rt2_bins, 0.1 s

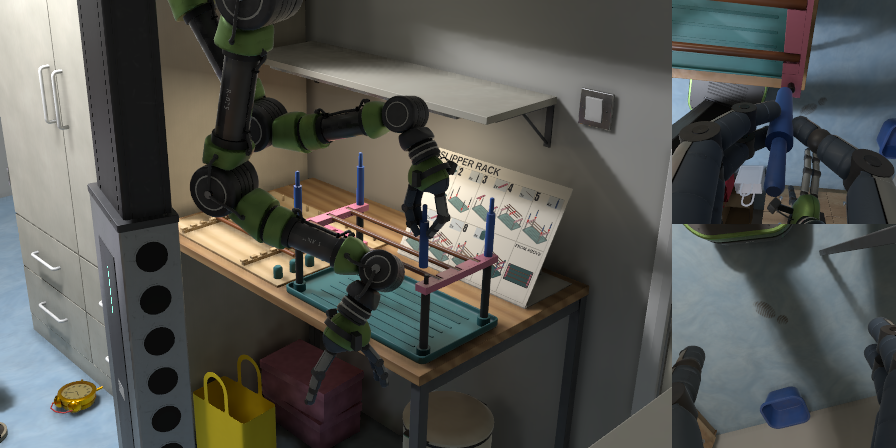R 152 -408 79, 0 0 -100, 100 0 0, 126, tips 0 -75 146, 12 74 147, -12 74 147. L 403 -269 296, -1 2 -100, 26 -97 -2, 8, tips 0 13 145, 12 -11 146, -12 -12 146. Base. Camera -502 -1652 1007, 42 82 -39, 89 -45 0

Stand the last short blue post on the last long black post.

0 128 128 128 128 128 128 0 128 128 128 128 128 128 128 128 128 128 127 123 128 128 128 255 128 128 128 128 128 128 128 128 128 128 128 128
